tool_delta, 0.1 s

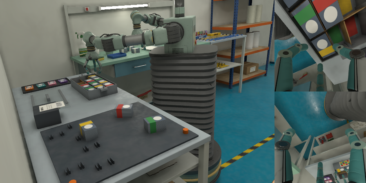R -12 279 1799, 0 100 -1, -40 -1 -92, 142, tips 0 -82 147, 71 41 147, -71 41 147. L -346 390 1579, -1 100 -1, -85 -1 -53, 76, tips 0 46 147, 40 -23 146, -40 -23 147. Base. Camera 478, -3 34 94, 100 8 0

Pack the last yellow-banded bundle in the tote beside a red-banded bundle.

R500500500500500500500 L500500469500500500499t500500500i500500500m500500500 B500500500
